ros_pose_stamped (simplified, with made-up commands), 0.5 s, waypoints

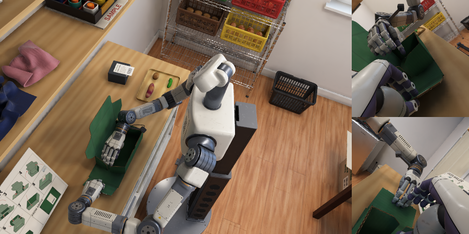R 436 97 955, 12 54 -83, 19 81 55, 60, tips 15 10 124, 21 84 125, 4 84 125, -12 85 122, -28 87 109. L 470 229 891, -10 -43 -90, 21 87 -44, 2, tips 15 -36 123, 21 -53 125, 3 -54 125, -13 -51 122, -28 -51 109. Base. Camera 275 860 2366, -7 -61 -79, -98 -9 15
right_pose: {position: {x: 0.4356, y: 0.0965, z: 0.9549}, orientation: {x: 0.108, y: 0.951, z: 0.287, w: 0.031}}
right_gripper: {position: 0.0597}
right_thumb: {thumb_x: 0.0150, thumb_y: 0.0096, thumb_z: 0.1245}
right_index: {index_x: 0.0206, index_y: 0.0845, index_z: 0.1254}
right_middle: {middle_x: 0.0040, middle_y: 0.0842, middle_z: 0.1252}
right_ring: {ring_x: -0.0121, ring_y: 0.0848, ring_z: 0.1220}
right_little: {little_x: -0.0281, little_y: 0.0870, little_z: 0.1089}
left_pose: {position: {x: 0.4702, y: 0.2292, z: 0.8907}, orientation: {x: -0.116, y: -0.967, z: 0.226, w: 0.022}}
left_gripper: {position: 0.0023}
left_thumb: {thumb_x: 0.0148, thumb_y: -0.0360, thumb_z: 0.1235}
left_index: {index_x: 0.0207, index_y: -0.0527, index_z: 0.1246}
left_middle: {middle_x: 0.0034, middle_y: -0.0538, middle_z: 0.1254}
left_ring: {ring_x: -0.0133, ring_y: -0.0511, ring_z: 0.1219}
left_little: {little_x: -0.0276, little_y: -0.0507, little_z: 0.1087}
base: {forward: 0.0000, left: 0.0000, turn_left: 0.000}

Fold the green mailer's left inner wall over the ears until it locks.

right_pose: {position: {x: 0.4354, y: 0.0931, z: 0.8945}, orientation: {x: 0.108, y: 0.948, z: 0.298, w: 0.034}}
right_gripper: {position: 0.0598}
right_thumb: {thumb_x: 0.0148, thumb_y: 0.0097, thumb_z: 0.1245}
right_index: {index_x: 0.0205, index_y: 0.0844, index_z: 0.1255}
right_middle: {middle_x: 0.0041, middle_y: 0.0841, middle_z: 0.1252}
right_ring: {ring_x: -0.0120, ring_y: 0.0849, ring_z: 0.1220}
right_little: {little_x: -0.0280, little_y: 0.0871, little_z: 0.1089}
left_pose: {position: {x: 0.4705, y: 0.2298, z: 0.8885}, orientation: {x: -0.112, y: -0.968, z: 0.221, w: 0.025}}
left_gripper: {position: 0.0000}
left_thumb: {thumb_x: 0.0148, thumb_y: -0.0500, thumb_z: 0.1185}
left_index: {index_x: 0.0207, index_y: -0.0477, index_z: 0.1226}
left_middle: {middle_x: 0.0044, middle_y: -0.0478, middle_z: 0.1234}
left_ring: {ring_x: -0.0121, ring_y: -0.0454, ring_z: 0.1192}
left_little: {little_x: -0.0275, little_y: -0.0506, little_z: 0.1088}
